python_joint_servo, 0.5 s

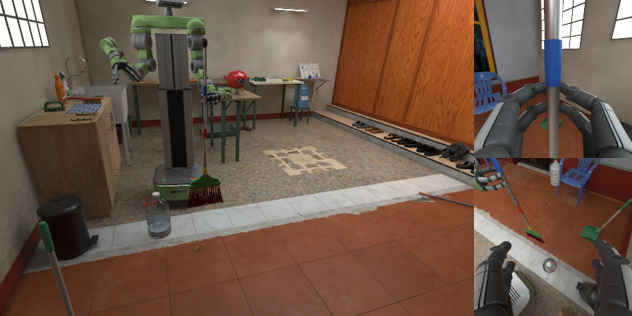R joints 22 -14 75 73 92 -138 100, 547 -223 1147, 49 46 -74, 67 -74 -1, 126, tips 18 -74 147, 18 74 147, -18 74 147, -18 -74 147. L joints 25 6 23 65 107 -71 24, 686 235 1047, 82 -58 0, -58 -82 0, 14, tips 19 15 146, 18 -16 146, -18 -15 146, -18 16 146. Torso joints 775. Base. Camera 2284 194 1347, -91 14 -39, 14 99 2
right.servo_j([0.390, -0.250, 1.318, 1.270, 1.614, -2.413, 1.739])
right.gripper.move(0.126)
right.move_thumb(0.018, -0.074, 0.147)
right.move_index(0.018, 0.074, 0.147)
right.move_middle(-0.018, 0.074, 0.147)
right.move_ring(-0.018, -0.074, 0.147)
left.servo_j([0.429, 0.108, 0.400, 1.132, 1.870, -1.231, 0.423])
left.gripper.move(0.014)
left.move_thumb(0.019, 0.015, 0.146)
left.move_index(0.018, -0.016, 0.146)
left.move_middle(-0.018, -0.015, 0.146)
left.move_ring(-0.018, 0.016, 0.146)
torso.move(0.775)
base.move(0.000, 0.000, 0.000)

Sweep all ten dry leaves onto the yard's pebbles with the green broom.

right.servo_j([0.388, -0.253, 1.321, 1.271, 1.613, -2.417, 1.744])
right.move_thumb(0.019, -0.074, 0.147)
right.move_middle(-0.018, 0.075, 0.147)
left.servo_j([0.280, 0.110, 0.497, 1.164, 1.471, -0.706, 0.501])
left.gripper.move(0.000)
left.move_thumb(0.019, -0.012, 0.131)
left.move_index(0.017, 0.022, 0.124)
left.move_middle(-0.019, 0.022, 0.123)
left.move_ring(-0.018, -0.018, 0.126)
